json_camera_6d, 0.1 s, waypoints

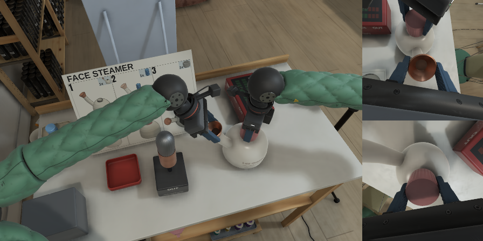R 218 31 811, 4 58 82, 41 -75 51, 56. L 98 29 752, 60 46 65, -1 82 -58, 52. Base. Camera 824, -3 -57 -82
{"right": {"position": [0.218, 0.031, 0.811], "rotation": [-0.913, -0.315, 0.261, 0.407, -0.755, 0.514], "gripper": 0.056}, "left": {"position": [0.098, 0.029, 0.752], "rotation": [0.796, -0.341, -0.500, -0.011, 0.817, -0.576], "gripper": 0.052}, "base": [0.000, 0.000, 0.000]}

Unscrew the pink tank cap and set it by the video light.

{"right": {"position": [0.218, 0.031, 0.812], "rotation": [-0.965, -0.192, 0.179, 0.260, -0.794, 0.549], "gripper": 0.070}, "left": {"position": [0.098, 0.029, 0.752], "rotation": [0.797, -0.334, -0.504, -0.019, 0.820, -0.572], "gripper": 0.044}, "base": [0.000, 0.000, 0.000]}
